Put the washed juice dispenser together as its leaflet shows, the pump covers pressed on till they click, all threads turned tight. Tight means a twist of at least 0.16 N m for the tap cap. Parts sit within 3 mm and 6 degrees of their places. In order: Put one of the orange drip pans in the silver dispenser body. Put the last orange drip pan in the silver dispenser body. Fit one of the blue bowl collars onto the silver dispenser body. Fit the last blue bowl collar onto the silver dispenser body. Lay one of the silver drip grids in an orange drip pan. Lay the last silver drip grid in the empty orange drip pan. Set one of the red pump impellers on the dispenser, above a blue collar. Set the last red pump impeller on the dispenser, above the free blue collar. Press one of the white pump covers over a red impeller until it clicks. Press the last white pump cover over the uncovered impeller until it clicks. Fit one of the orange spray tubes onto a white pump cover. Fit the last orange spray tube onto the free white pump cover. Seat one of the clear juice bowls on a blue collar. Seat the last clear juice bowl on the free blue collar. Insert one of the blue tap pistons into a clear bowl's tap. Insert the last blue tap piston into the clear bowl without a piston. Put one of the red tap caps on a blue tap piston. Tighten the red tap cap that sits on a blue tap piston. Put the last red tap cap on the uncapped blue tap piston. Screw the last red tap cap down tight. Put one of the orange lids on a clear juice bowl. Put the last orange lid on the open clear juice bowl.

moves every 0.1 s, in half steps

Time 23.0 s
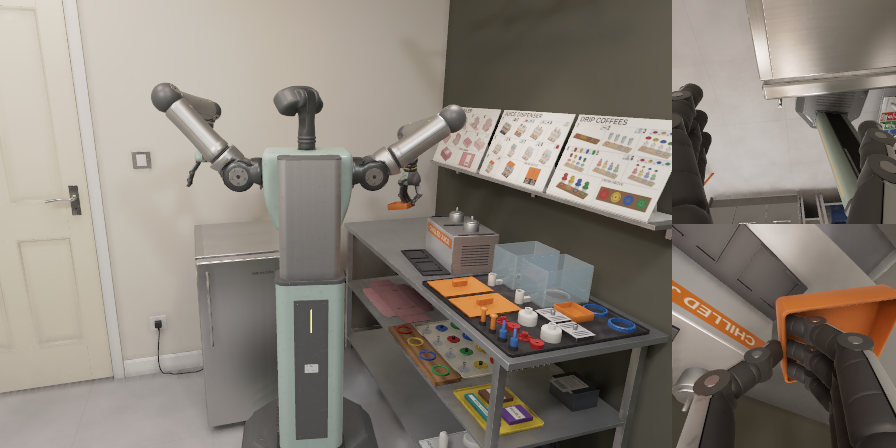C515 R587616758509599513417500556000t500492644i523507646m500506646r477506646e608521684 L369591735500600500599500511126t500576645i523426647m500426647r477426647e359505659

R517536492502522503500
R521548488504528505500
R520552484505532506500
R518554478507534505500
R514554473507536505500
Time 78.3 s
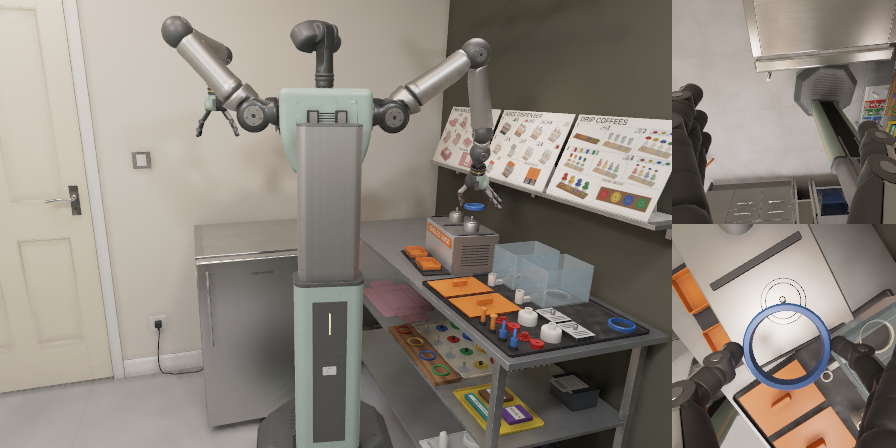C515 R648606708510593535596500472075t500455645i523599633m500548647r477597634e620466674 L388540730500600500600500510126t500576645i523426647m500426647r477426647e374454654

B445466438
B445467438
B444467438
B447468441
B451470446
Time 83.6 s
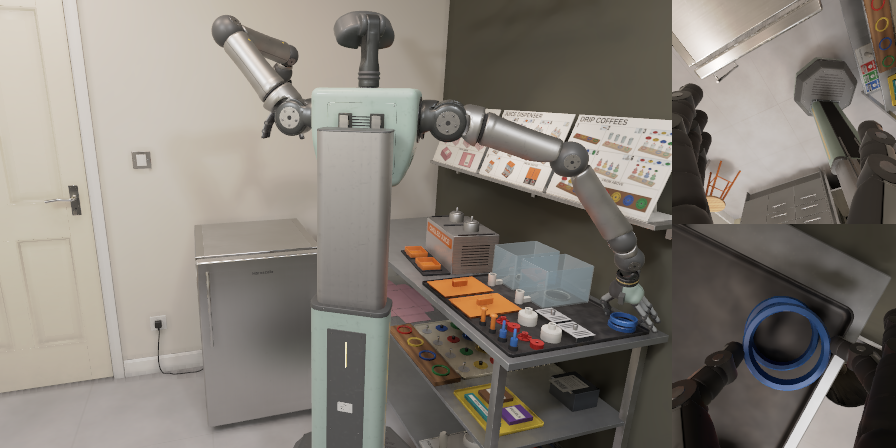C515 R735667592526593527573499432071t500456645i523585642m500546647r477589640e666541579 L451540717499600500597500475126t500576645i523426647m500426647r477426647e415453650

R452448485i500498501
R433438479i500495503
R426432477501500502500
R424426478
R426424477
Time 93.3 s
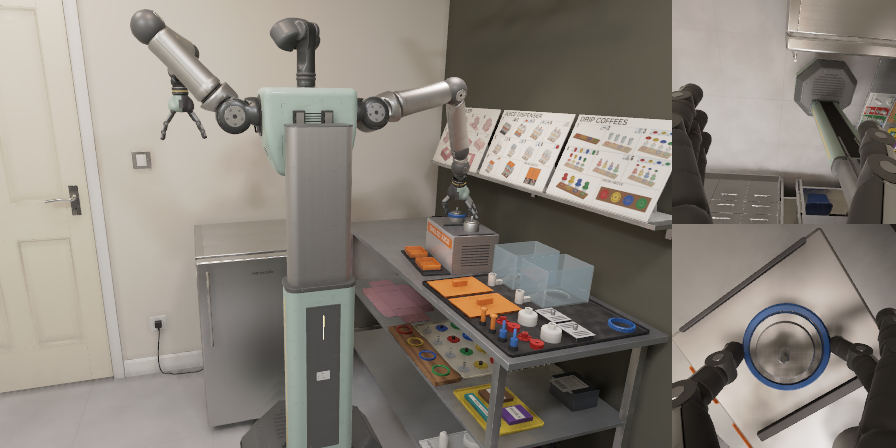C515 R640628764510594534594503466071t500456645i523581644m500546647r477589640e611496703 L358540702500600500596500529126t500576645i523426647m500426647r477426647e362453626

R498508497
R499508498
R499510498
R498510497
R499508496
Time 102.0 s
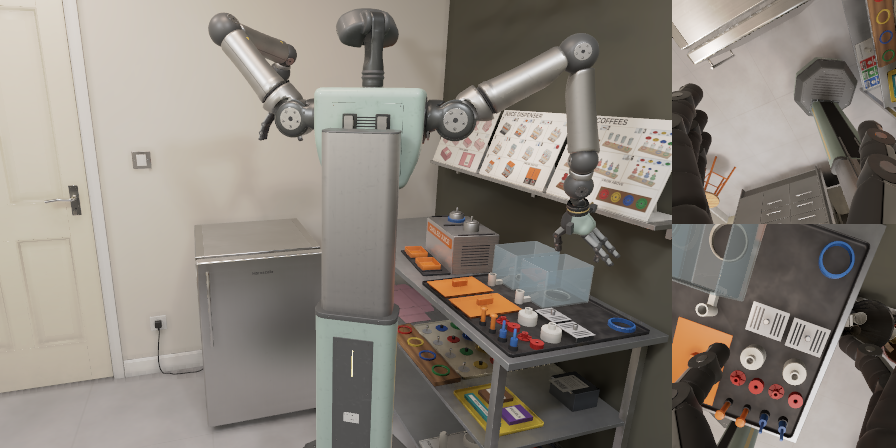C515 R691615592525594524565502424096t500442645i523602629m500556647r477603628e662473576 L451540704500600500597500477126t500576645i523426647m500426647r477426647e417453635

hold
hold
hold
hold
R503512495t500503500m500498500
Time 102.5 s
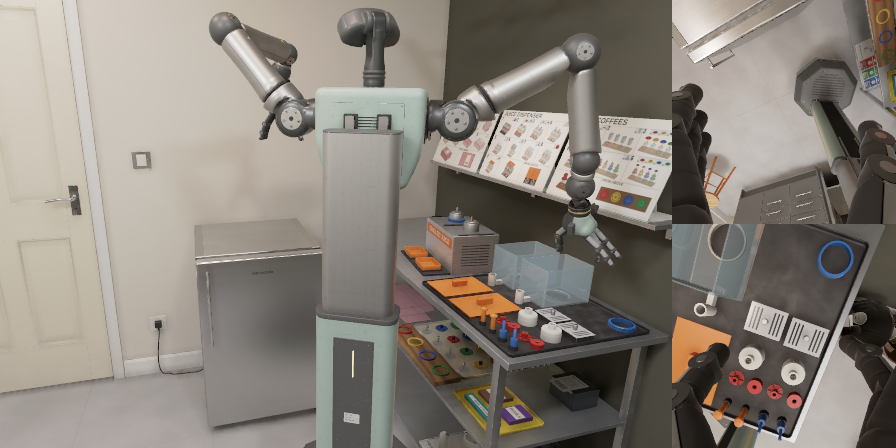C515 R691616592525594525565503424095t500442645i523602629m500556647r477603628e662473576 L451540703500600500597500477126t500576645i523426647m500426647r477426647e418453635

R516530488500498500500t500504500m500496500
R533550481502496499500
R548568480500494497500t500503500m500496500
R557574485500494497500t500503500
R563574493500494497500t500501500m500497500r500499501
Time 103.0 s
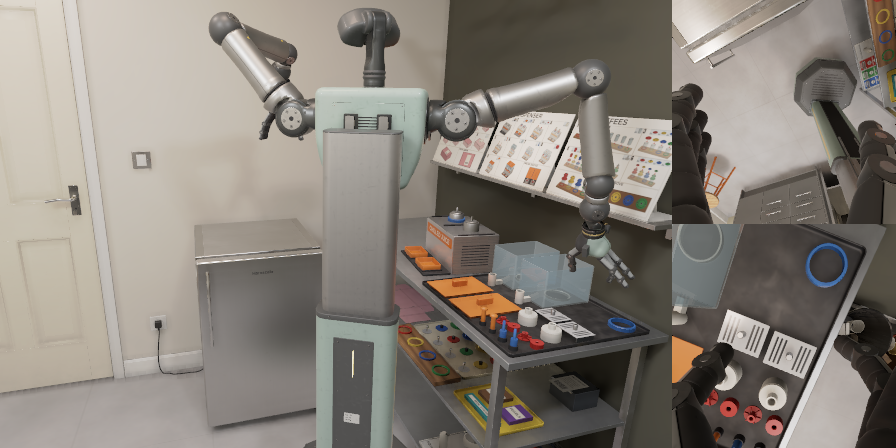C515 R703632588525593526568502427087t500446645i523602629m500551647r477603628e669489573 L452540703500600500597500477126t500576645i523426647m500426647r477426647e417453635

R563570499499494496500t500505500i500498502m500490500r500498502
R562570502499494496500t500501500i500500499m500500499r500500501
R561570503500494497500t500502500m500497500
R562572504500494497500t500499500i500501499m500505500
R563572506499496496500
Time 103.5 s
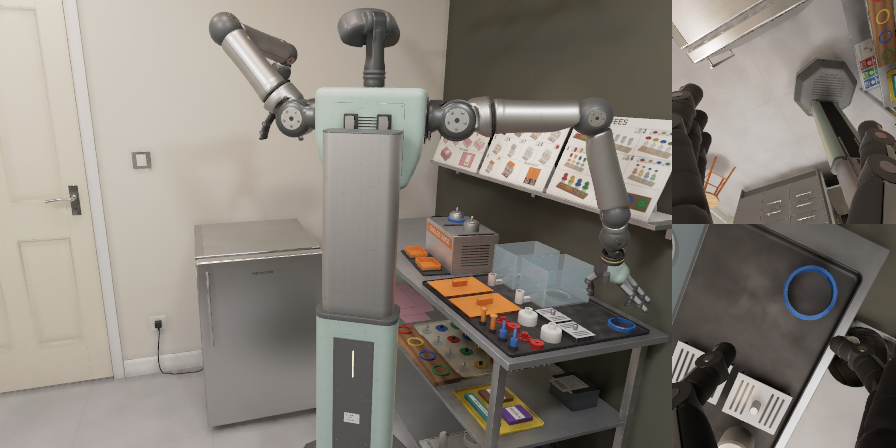C515 R721653590525593528573501431083t500448645i523599632m500548647r477603629e673513571 L451540703500600500597500477126t500576645i523426647m500426647r477426647e417453635

R562572507i500502498
R556564509499498498500i500503497
R547554508i500503497
R534538504
R521526501i500503497
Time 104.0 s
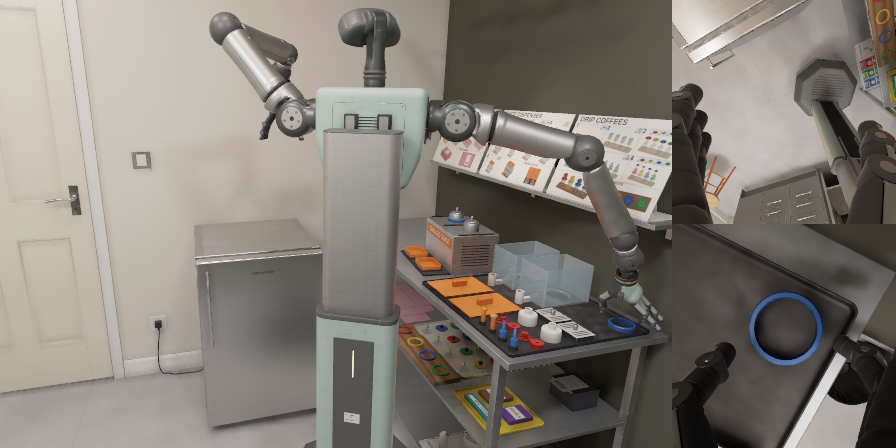C515 R733667591525593527573500432085t500448645i523600632m500550647r477603629e671537571 L452540703500600500597500477126t500576645i523426647m500426647r477426647e417453635

R511510501
hold
Ri500503498
hold
Ri500504496
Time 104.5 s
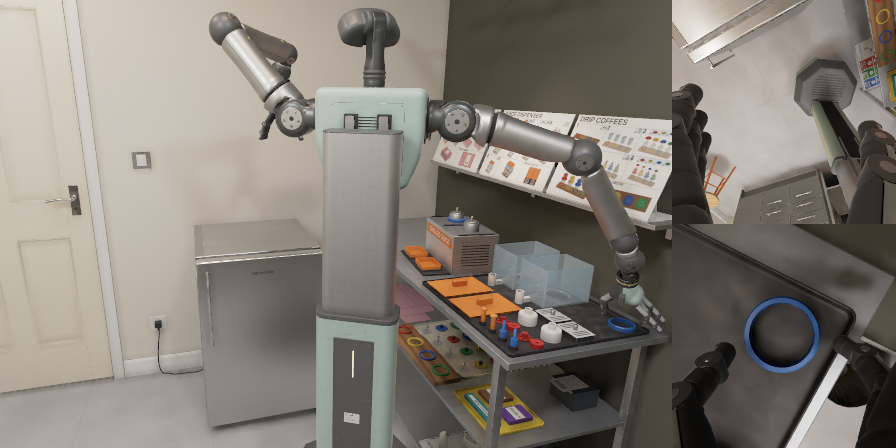C515 R735669592525593527573500432085t500448645i523601631m500550647r477603629e670540571 L451540703500600500597500477126t500576645i523426647m500426647r477426647e417453635

Ri500502498
R500504500
R502516506
R503524508502500499500
R503524508
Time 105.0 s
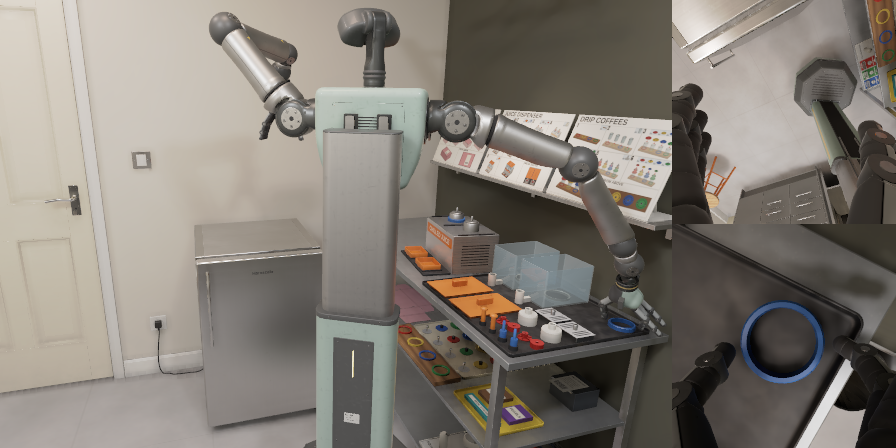C515 R736673593526593528573500432085t500448645i523602629m500550647r477603629e669544572 L452540703500600500597500477126t500576645i523426647m500426647r477426647e417453635

R504518505
hold
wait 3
Rt500503500m500497500
Rt500505500m500495500
hold
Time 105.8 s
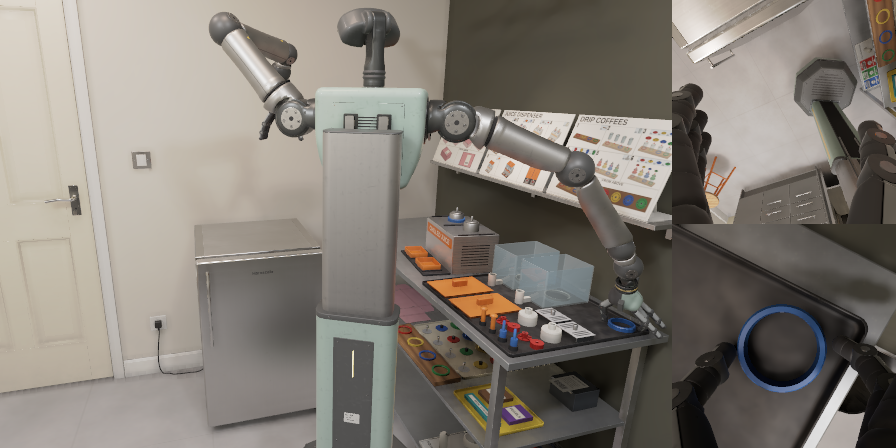C515 R736675594526593527573499432083t500449645i523602629m500549646r477603629e668548573 L451540703500600500597500477126t500576645i523426647m500426647r477426647e417453635

Rm500495500
Rm500495500
Rm500495500
Rt500503499m500494500
Rt500503500
Rt500499500m500499501
Rt500502500i500499501m500493500r500499501
Rt500507500i500494505m500486500r500496503
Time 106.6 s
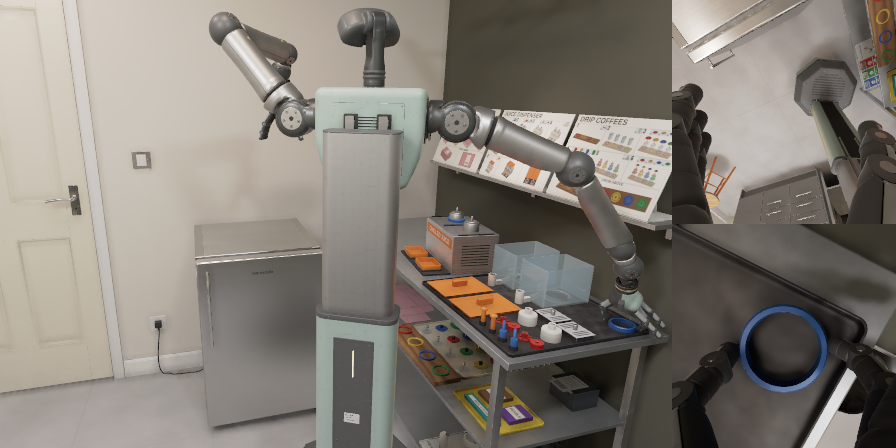C515 R736675593526593527573499432075t500452645i523602630m500545646r477602629e668548573 L451540703500600500597500477126t500576645i523426647m500426647r477426647e417453635

Rt500511499m500481498r500494505
Ri500494505r500494505
Rt500512499i500494505m500481498r500494505
Ri500494505r500494505
Ri500493505r500493505
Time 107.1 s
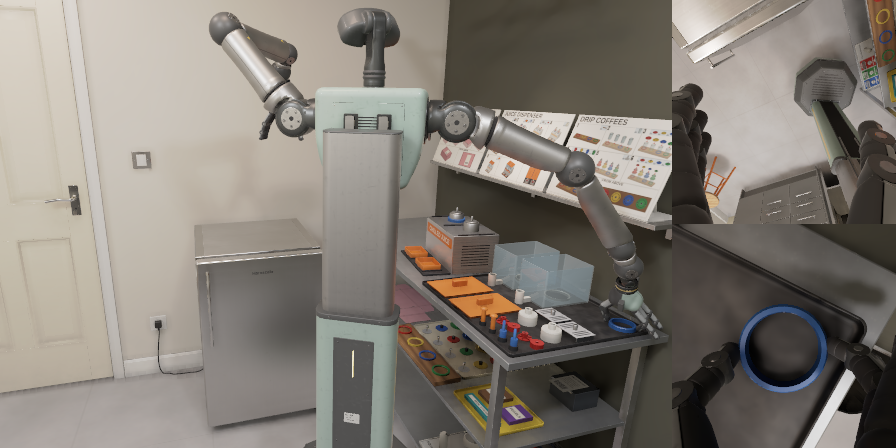C515 R737675593526593527573499432072t500454645i523594636m500543646r477595636e668548573 L451540703500600500597500477126t500576645i523426647m500426647r477426647e417453635

Ri500493504r500494504
R494492499i500496502
R492478499i500495503r500496503
R478460495i500493504r500495503
R450448489
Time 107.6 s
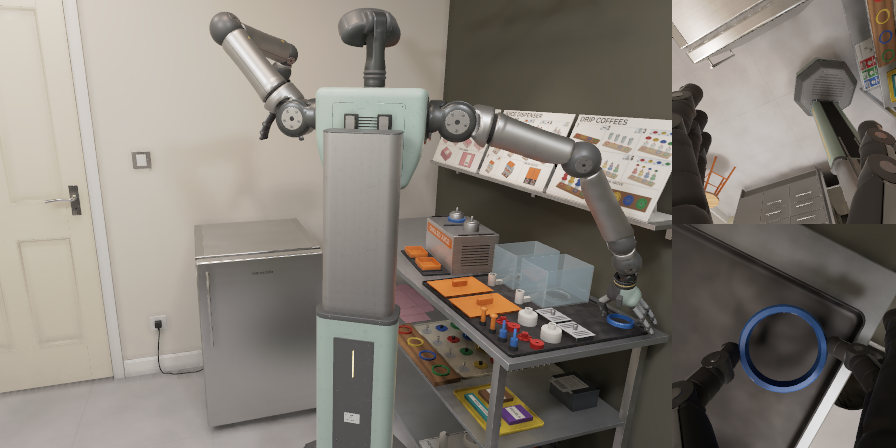C515 R734671593526593527573500432072t500453645i523586642m500543646r477587641e670541571 L452540703499600500597501477126t500576645i523426647m500426647r477426647e417453635

R431440491i500496502r500500499
R422436498i500498501r500499500
R421432507i500498501r500498501
R423432515r500495503
R423434522
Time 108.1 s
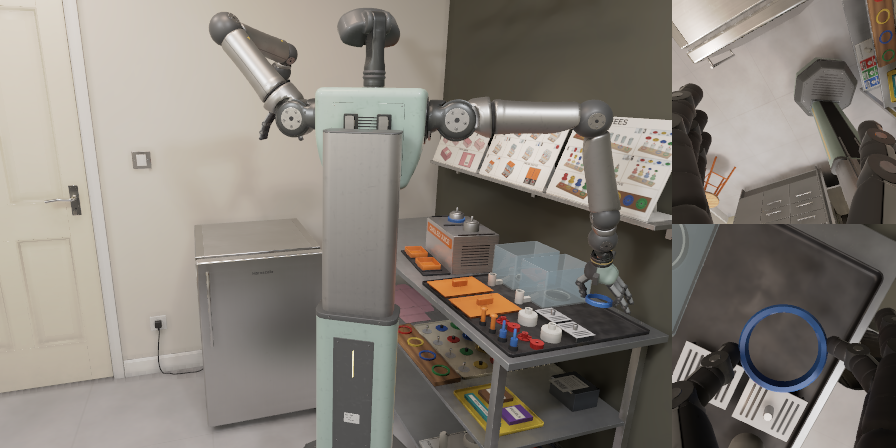C515 R715653594527592527573499432072t500453645i523581644m500543646r477583643e673514571 L451540703499600500597500477126t500576645i523426647m500426647r477426647e417453635

R424434527
R425432531501500502500
R426434533e487432503
R428436534e484434500
R426434533
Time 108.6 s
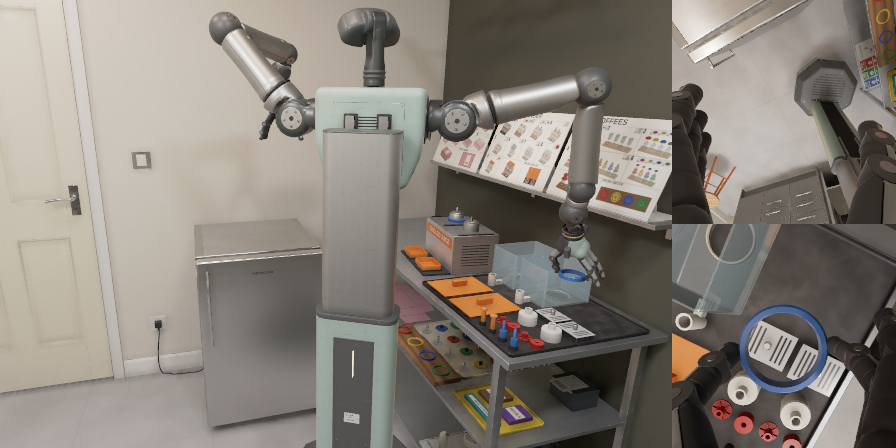C515 R693634604526592528573500432072t500454645i523580645m500543646r477580645e670494573 L451540703499600500597501477126t500576645i523426647m500426647r477426647e417453635

R432438531
R437444530
R449454523
R463468514
R479482509
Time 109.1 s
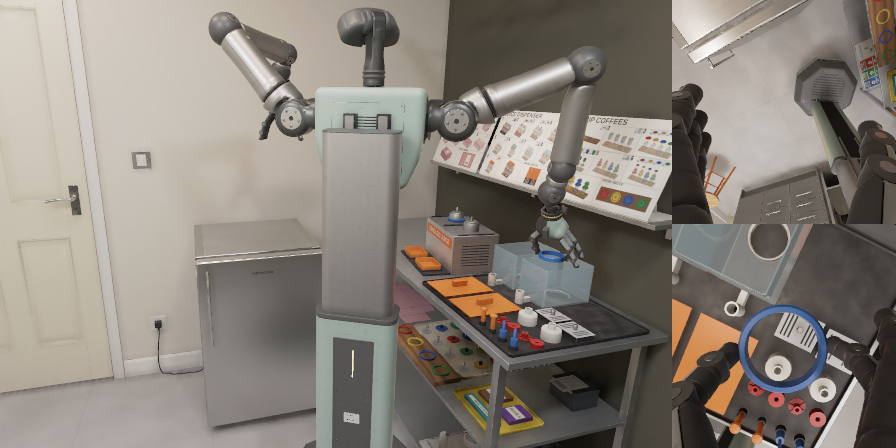C515 R680622610526592528573500432072t500453645i523580645m500543646r477580645e666481574 L451540703500600500597500477126t500576645i523426647m500426647r477426647e417453635

R491492502
R499498498
hold
hold
hold
hold
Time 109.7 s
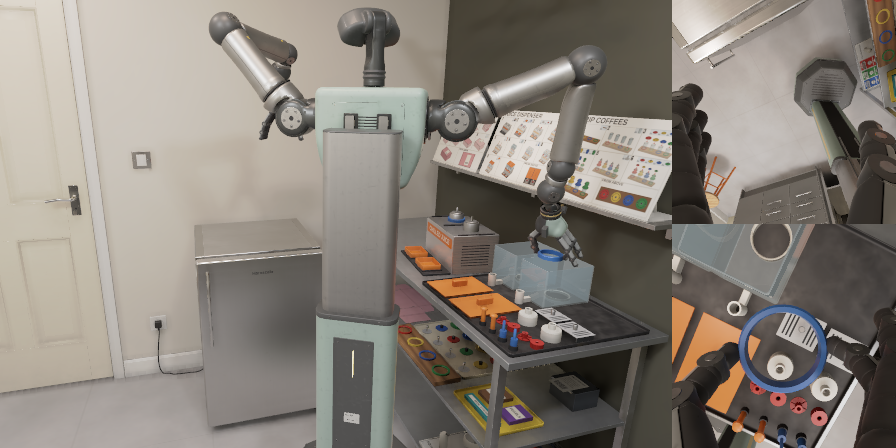C515 R679622610526593528573500432072t500453645i523580645m500543646r477580645e665480574 L451540703500600500597500477126t500576645i523426647m500426647r477426647e417453635

B502502507
B505505521
B509509535
B513512548
B516515558
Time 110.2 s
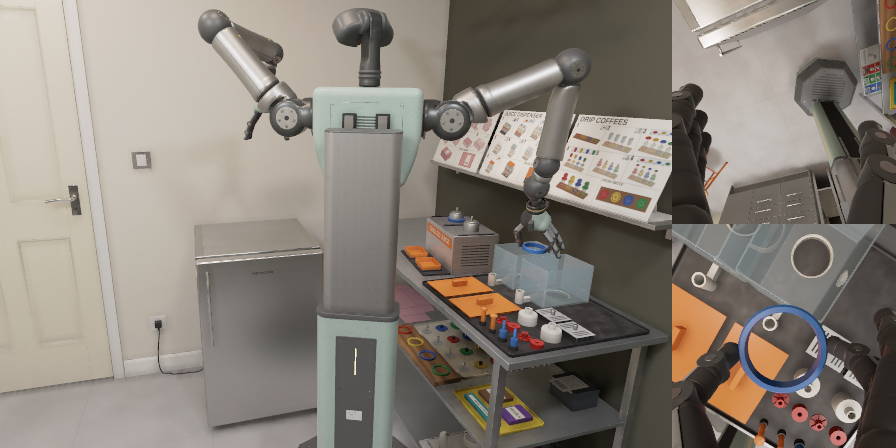C515 R672622633522592531581500441072t500453645i523580645m500543646r477580645e663480592 L435540698499600500599501489126t500576645i523426647m500426647r477426647e410453628

B517517565
B518519571
B518519571
B518519572
B517518568
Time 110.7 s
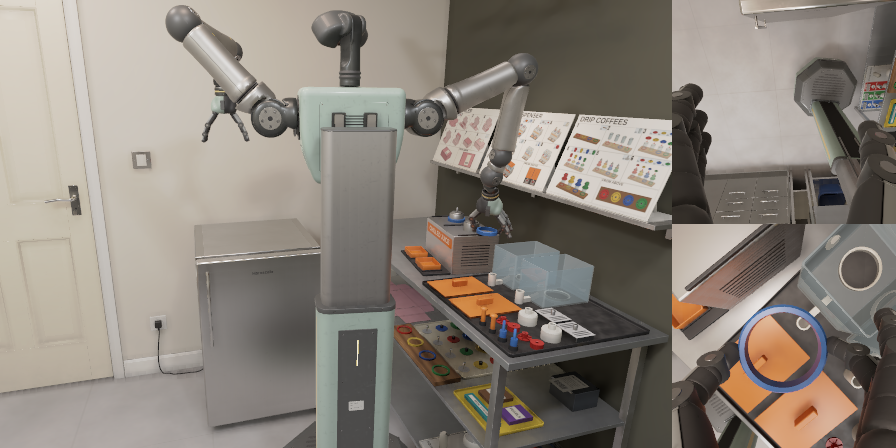C515 R645622682513593535594500465072t500453645i523580645m500543646r477580645e648480639 L399540681500600500599500516126t500576645i523426647m500426647r477426647e394453607

B515515559
B512512549
B509509536
B506506523
hold
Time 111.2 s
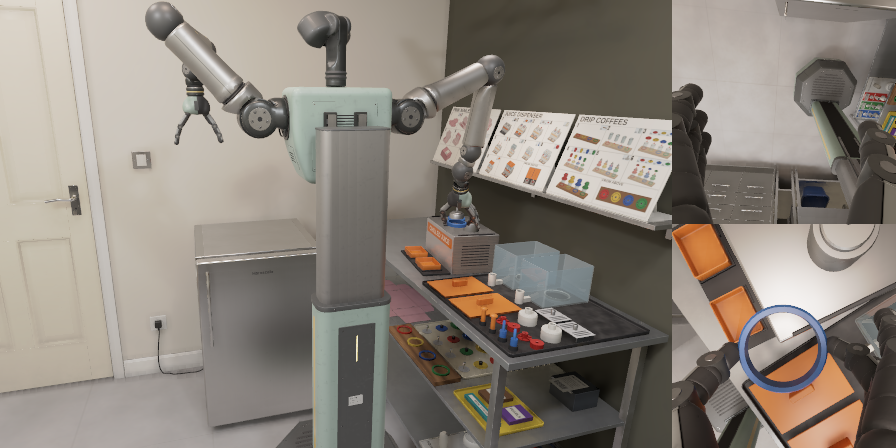C515 R625622704508593537598500478072t500453645i523580645m500543646r477580645e633480665 L382540668500600500595500530126t500576645i523426647m500426647r477426647e388453592

hold
hold
hold
hold
hold
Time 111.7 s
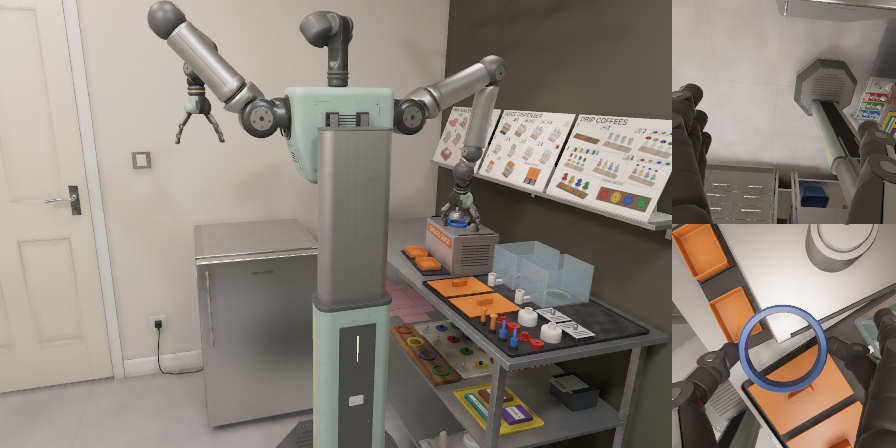C515 R626622703508593537598500478072t500453645i523580645m500543646r477580645e632480665 L383540668500600500595500530126t500576645i523426647m500426647r477426647e388453592

hold
hold
hold
hold
R503498510500508500500
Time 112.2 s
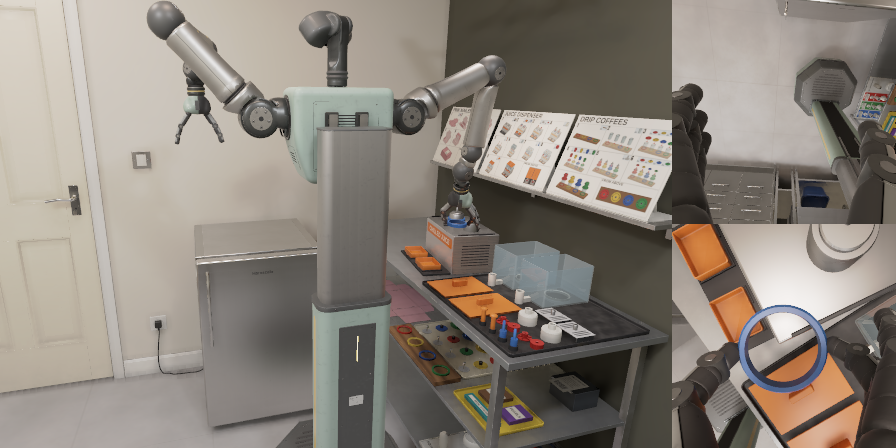C515 R626622703509593537597500477072t500453645i523580645m500543646r477580645e632480665 L383540668500600500595500530126t500576645i523426647m500426647r477426647e388453592

R509494524500516500500
R520484535500524500500
R534474542498532501500
R543466538498536501500
R546464532498538501500
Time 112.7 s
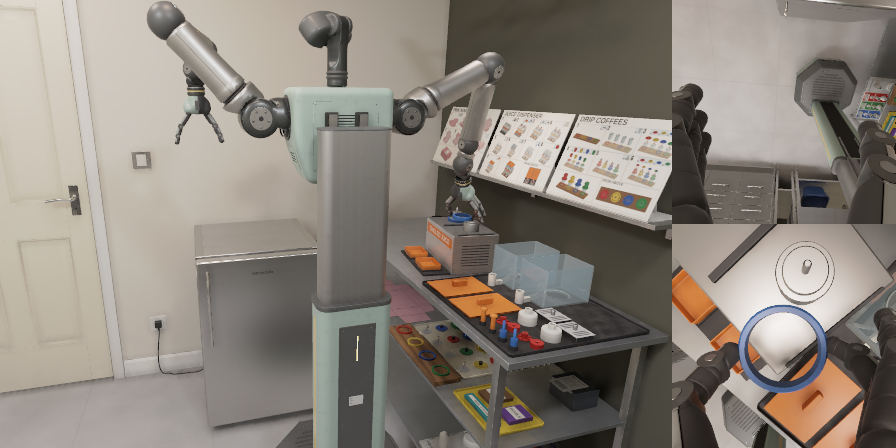C515 R634616714517593533588501452072t500453645i523580645m500543646r477580645e631478665 L383540668500600500595500530126t500576645i523426647m500426647r477426647e388453592

R550472534500538500500
R551486539500538500500
R544500539498534501500
R537508540497530500500
R526510530499524498500
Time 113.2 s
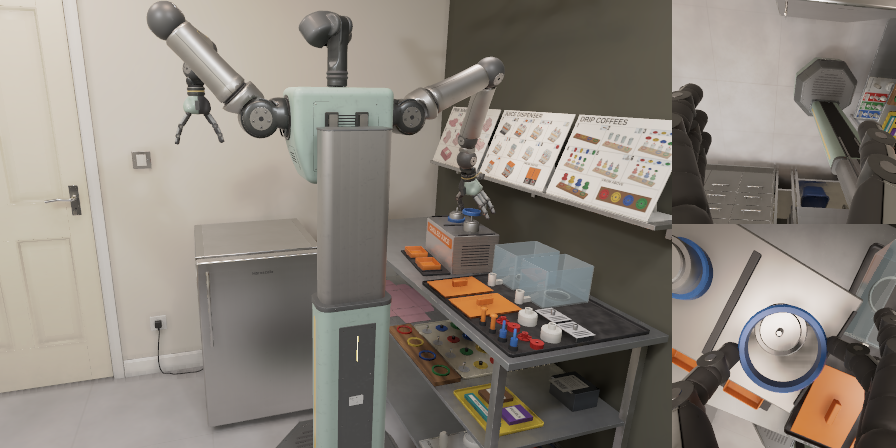C515 R646615725526593525568500426072t500453645i523580645m500543646r477580645e632481668 L383540668500600500595500530126t500576645i523426647m500426647r477426647e388453592

R516508518500516500500
R507502505
R500498500
R498496497502500499500
hold
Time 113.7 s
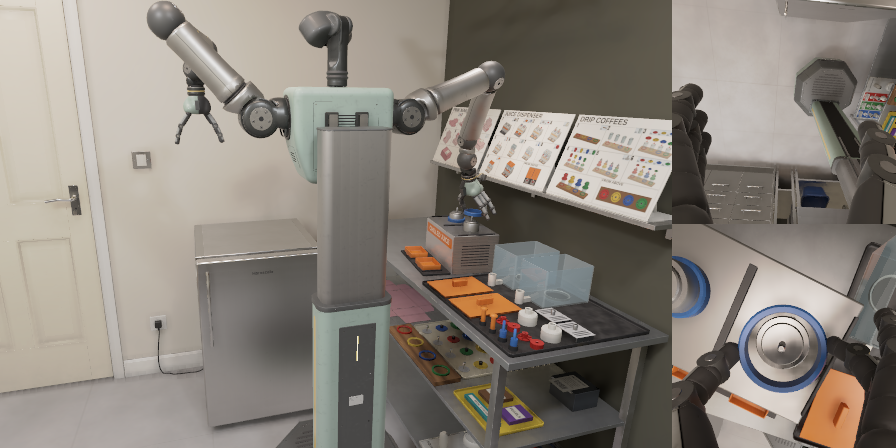C515 R648616726527593524564501423072t500453645i523580645m500543646r477580645e633484669 L383540668500600500595500530126t500576645i523426647m500426647r477426647e388453592

hold
hold
hold
R498514497499500498500
R495530497496500495500
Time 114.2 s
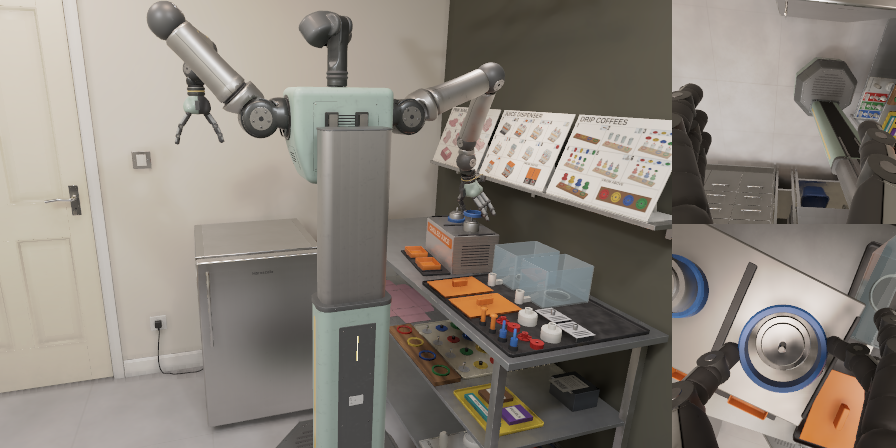C515 R648618726528593523564499423072t500453645i523580645m500543646r477580645e633485669 L383540668500600500595500530126t500576645i523426647m500426647r477426647e388453592

R496534498
R497530500
R499516498
hold
hold
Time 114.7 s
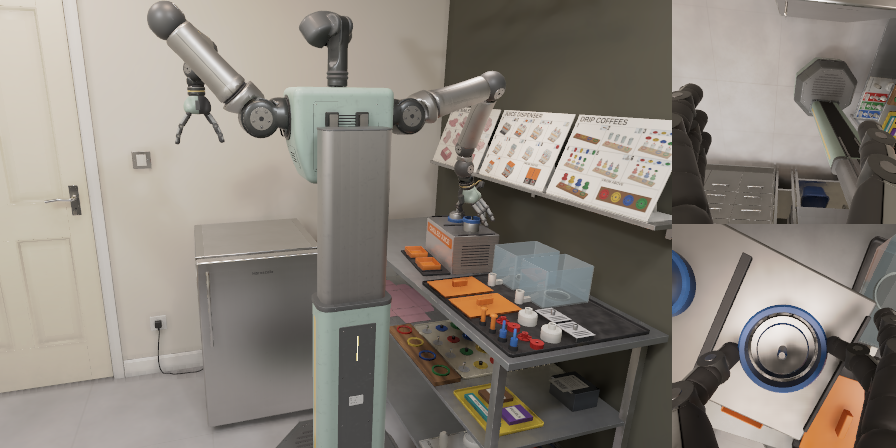C515 R647624727529593522564498423072t500453645i523580645m500543646r477580645e635492671 L383540668500600500595500530126t500576645i523426647m500426647r477426647e388453592

hold
hold
hold
R499500498500500497500
R499504498
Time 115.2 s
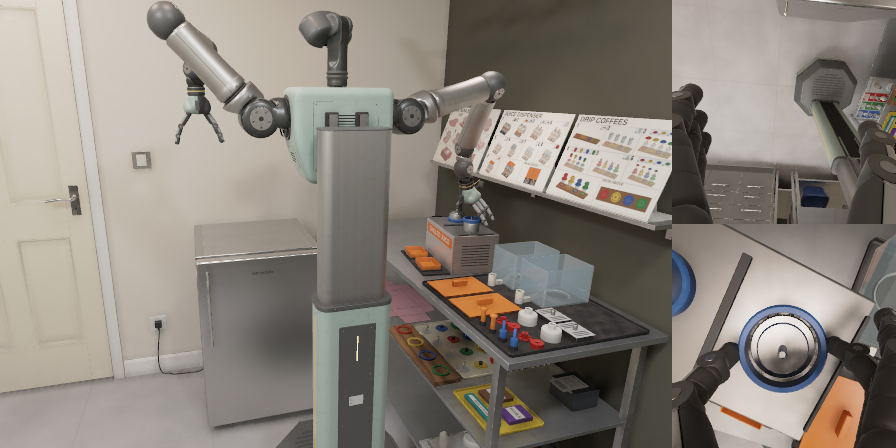C515 R647624726530593522564497423072t500453645i523580645m500543646r477580645e635492671 L383540668500600500595500530126t500576645i523426647m500426647r477426647e388453592

R499506498
R499508498502500499500
R498510497
R498510497
R499508498
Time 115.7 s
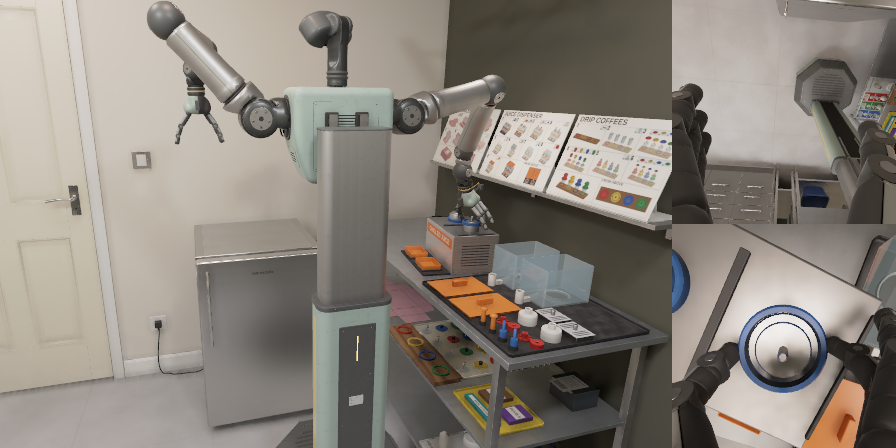C515 R647627726531592522564497423072t500453645i523580645m500543646r477580645e636495671 L383540668500600500595500530126t500576645i523426647m500426647r477426647e388453592

R502508499
R500508497
R498510497
R499510498
R499508498
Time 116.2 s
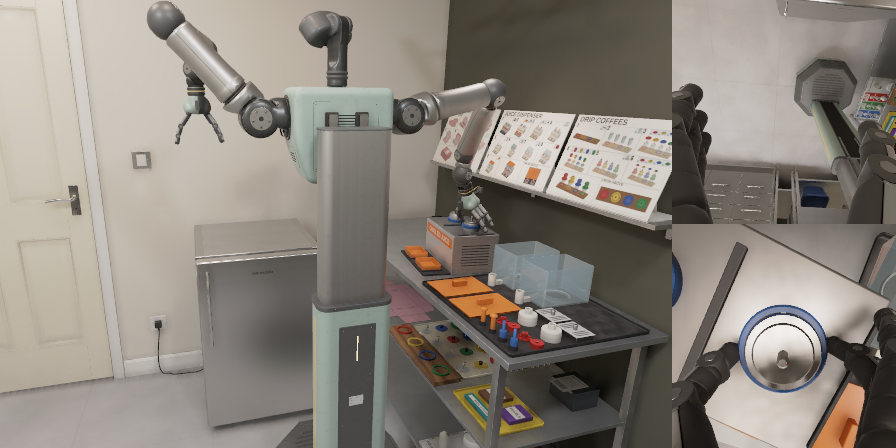C515 R647630727531592522564497423072t500453645i523580645m500543646r477580645e637498671 L383540668500600500595500530126t500576645i523426647m500426647r477426647e388453592

R500508497
R500510497
R499510498
R499510498
R500510497t500512500i500499500m500481497r500499500
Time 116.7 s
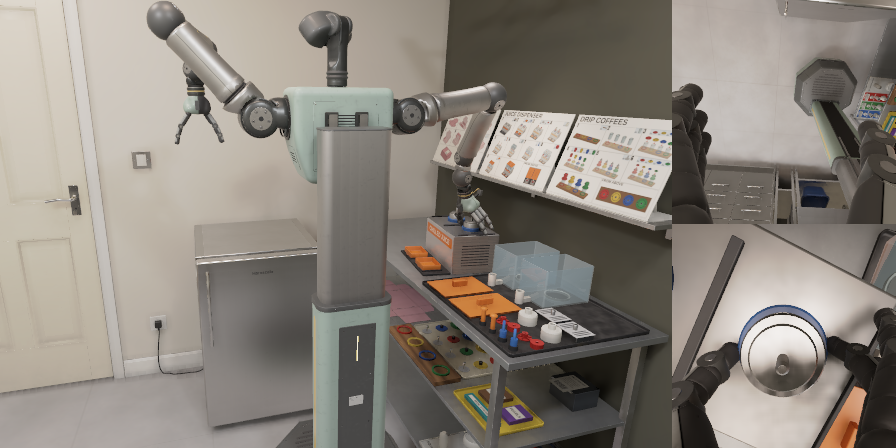C515 R647633727531592522564497423072t500453645i523580645m500543646r477583643e637502672 L383540668500600500595500530126t500576645i523426647m500426647r477426647e388453592

hold
R499498498
Ri500499500r500497501
hold
Rm500483497r500496502
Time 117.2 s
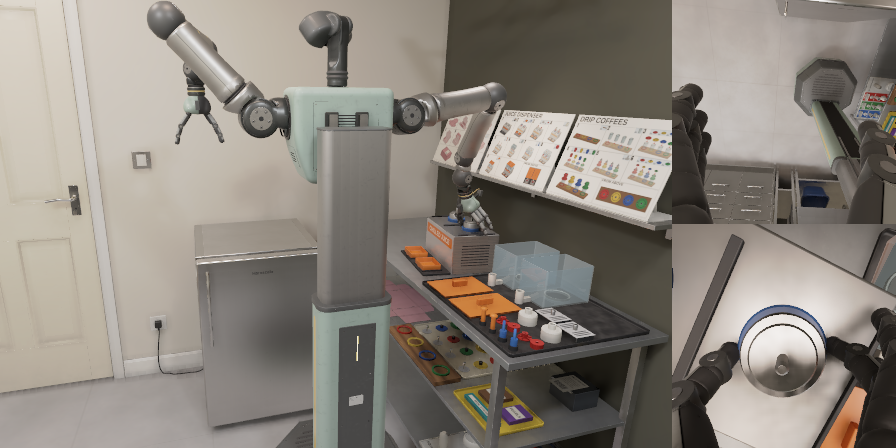C515 R647633726531592522564497423072t500453645i523578645m500542646r477583643e637502672 L383540668500600500595500530126t500576645i523426647m500426647r477426647e388453592

hold
hold
Rt500508500m500488499r500497501
Rt500502500m500497500r500499500
Rt500499500m500501500r500500499
Rr500500501
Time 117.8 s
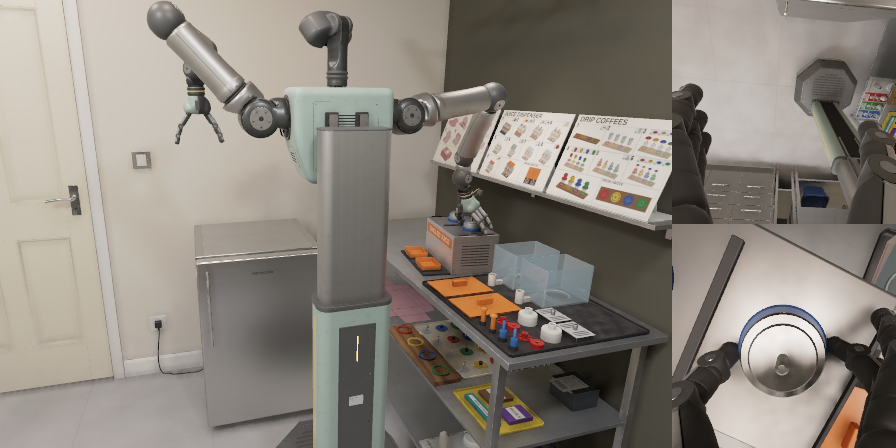C515 R647633727531592523564498423074t500452645i523578645m500544646r477583642e637502672 L383540668500600500595500530126t500576645i523426647m500426647r477426647e388453592

Rt500499500m500501500r500500501
Rt500498500r500499501
Rt500495500m500503500r500499500
Rt500488500i500510495m500509500r500507495
Rt500485500i500514492m500511501r500511493
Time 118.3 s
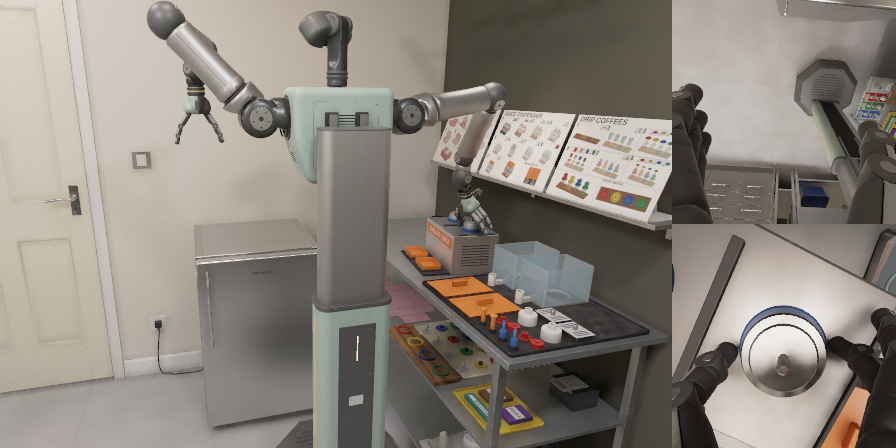C515 R647633727531592523564498423082t500448645i523579644m500548646r477585642e637502672 L383540668500600500595500530126t500576645i523426647m500426647r477426647e388453592

Rt500483499i500514492r500515490
Rt500490499i500513491m500504500r500511492
Rt500498499i500510493r500508493
Rt500503500i500508494r500505496
Rt500505500i500506496
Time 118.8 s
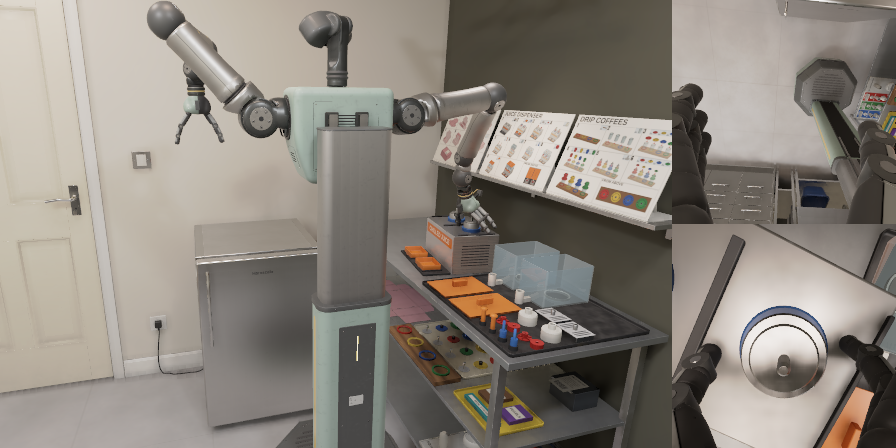C515 R647633727531592522564497423103t500435645i523597633m500556647r477599631e637502672 L383540668500600500595500530126t500576645i523426647m500426647r477426647e388453592

Rt500504500i500505496
Rt500504500i500503498
hold
Rt500503500i500501499
hold
R500494497
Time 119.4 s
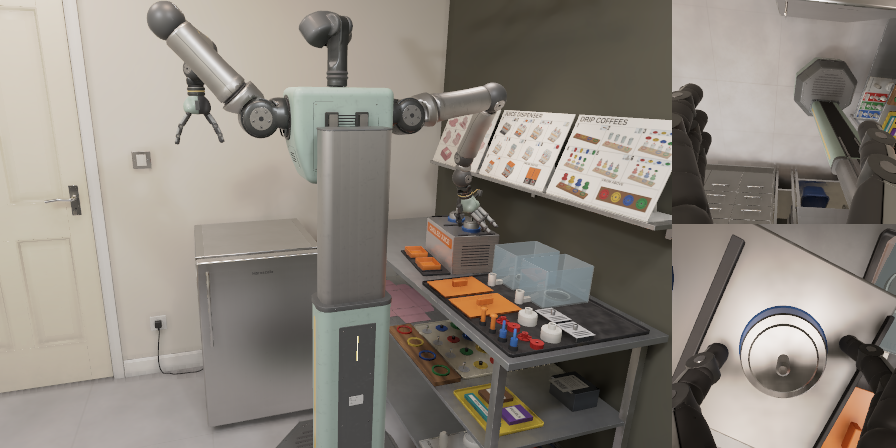C515 R647633727531592522564497423097t500441645i523603629m500556646r477602630e637502672 L383540668500600500595500530126t500576645i523426647m500426647r477426647e388453592

R500482497r500500499
R498472497
R498470497r500501499
R499476498
R499486498
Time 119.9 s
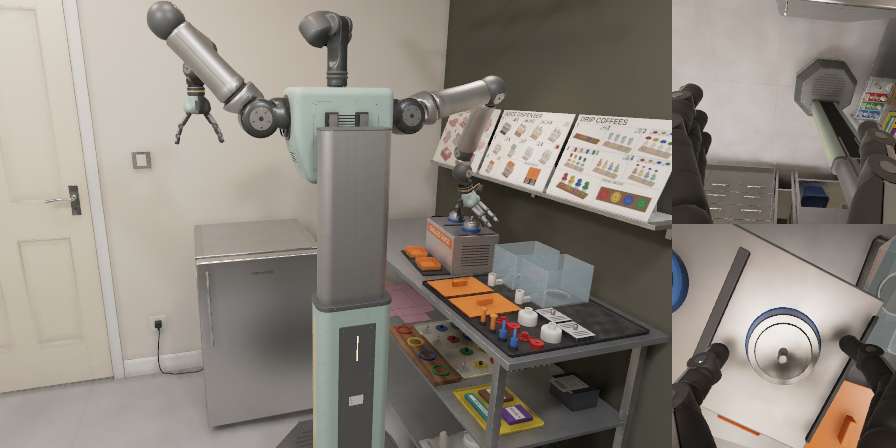C515 R647627727531592522564497423096t500442645i523603629m500556646r477603628e636496671 L383540668500600500595500530126t500576645i523426647m500426647r477426647e388453592

hold
hold
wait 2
R486494483501504502500t500503500m500497500
R471490464500510503500t500506500m500493500
R463488437499516506500t500509500m500490500
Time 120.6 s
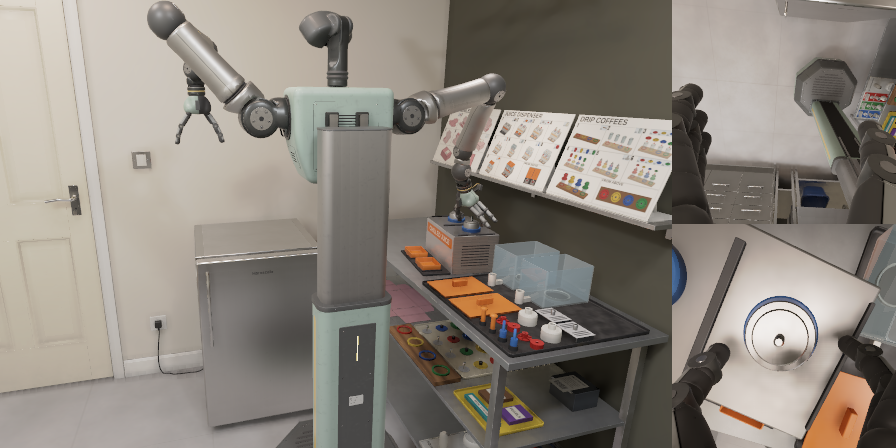C515 R645626724531593522562498422094t500443645i523603629m500555646r477603629e636494671 L383540668500600500595500530126t500576645i523426647m500426647r477426647e388453592

R462492413501520507500t500511500m500489500
R475500397501524507500m500488500
R490508391501524507500t500507500m500488500
R505514391501524507500t500506500m500488500
R517516392501524507500t500506500m500488500
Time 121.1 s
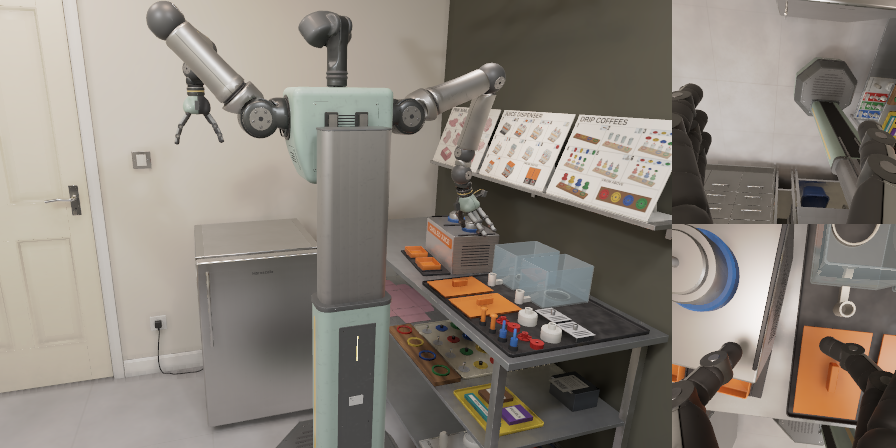C515 R639627697529594516543502410065t500454645i523603629m500537646r477603629e634486668 L382540668500600500595500530126t500576645i523426647m500426647r477426647e388453592

R522518393499526506500t500507500m500488500
R525520396499524506500t500509500m500488500
R528522396501524507500t500510500m500495500
R530522397499524506500t500512500m500495500
R530522397499524506500t500512500
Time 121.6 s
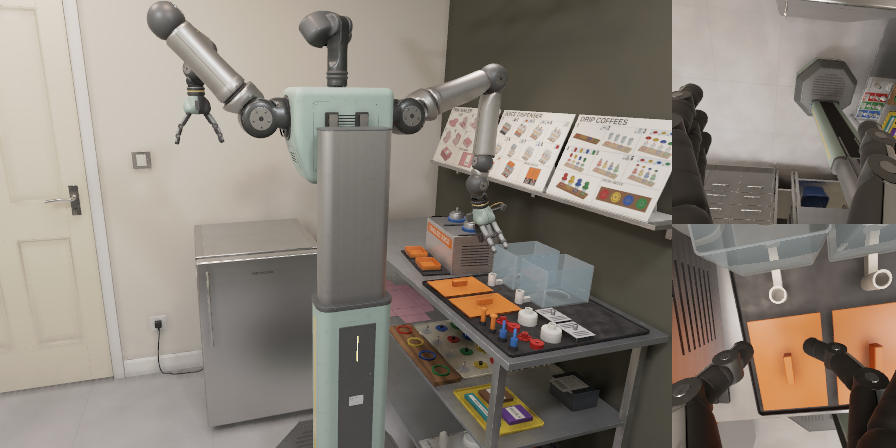C515 R646632671526596510523504403042t500464645i523603629m500524646r477603629e635487667 L383540668500600500595500530126t500576645i523426647m500426647r477426647e388453592

R530524397499524506500t500502500m500498500
R532524395498526504500t500503499i500498502m500492498r500498502
R532522395498526504500t500502500i500499500m500499500r500499500
R529522395500524503500t500505500
R530522397500524503500m500503501r500501499
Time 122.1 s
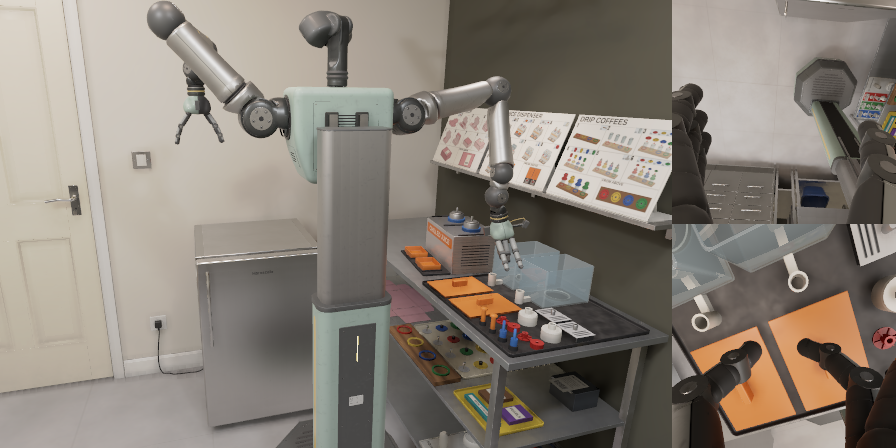C515 R655640641523597503497504400030t500472645i523600631m500520646r477601630e639498666 L383540668500600500595500530126t500576645i523426647m500426647r477426647e388453592

R532524395500526503500t500501500m500501500
R533526400500526503500t500504499i500503498m500493498r500500501
R539532405498524501500t500502500i500504496m500501500r500500501
R548538409497524502500
R557544421498524501500
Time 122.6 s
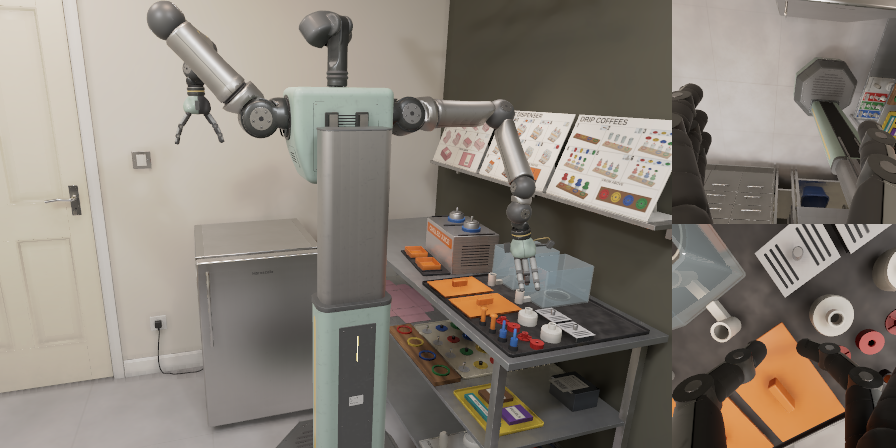C515 R665648614520598496474502404026t500476645i523601631m500520646r477602629e642518662 L383540668500600500595500530126t500576645i523426647m500426647r477426647e388453592

R566552435497524500500
R567554462497524500500i500501499
R564552485497522500500
R550538501497514500500
R533524507499510498500
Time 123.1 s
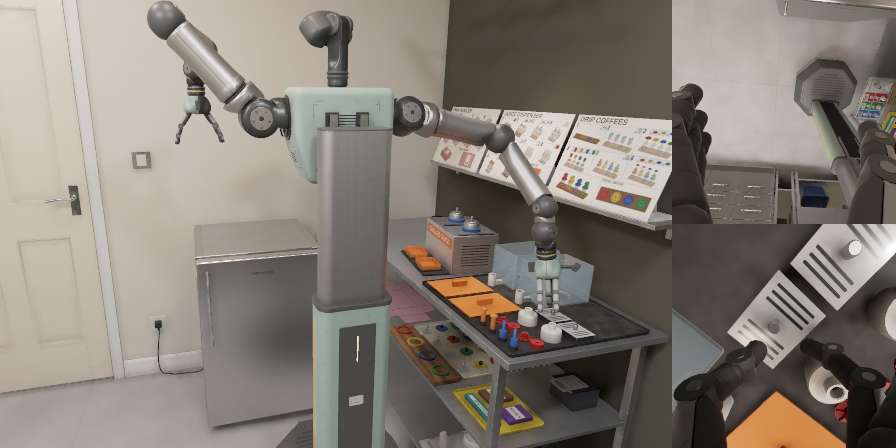C515 R682662606518598491455500411028t500476645i523602629m500522646r477601630e642536655 L383540668500600500595500530126t500576645i523426647m500426647r477426647e388453592

R515510506
hold
R499498498
hold
R499502498
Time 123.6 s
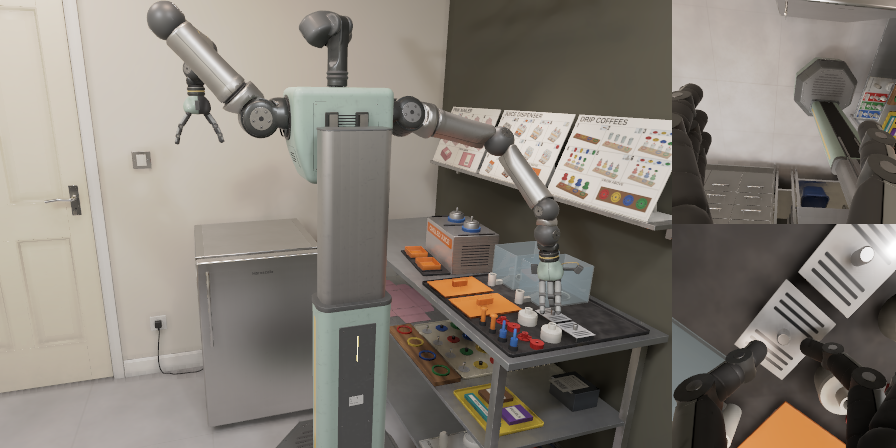C515 R685664607519598490453500412028t500476645i523602629m500522646r477601630e642537654 L383540668500600500595500530126t500576645i523426647m500426647r477426647e388453592

R500512497
R499524496
R501528494
R502526496500500500500
R500516497
